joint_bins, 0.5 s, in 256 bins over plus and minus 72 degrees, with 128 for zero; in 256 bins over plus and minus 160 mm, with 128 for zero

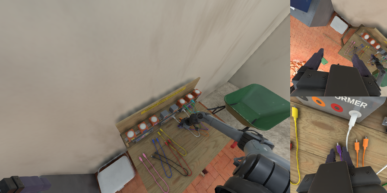R joints -18 52 -6 74 -44 -13 31, 310 -533 31, 26 13 -96, 44 -90 0, 25. L joints 162 43 -120 129 -77 53 -169, 321 210 652, 0 0 -100, 38 -92 0, 94. Torso joints 629. Base. Camera 221 -44 955, 50 -36 -79, -58 -81 0

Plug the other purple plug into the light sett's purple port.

133 127 123 121 128 131 120 68 128 128 128 128 128 128 128 255 128 128 128 128
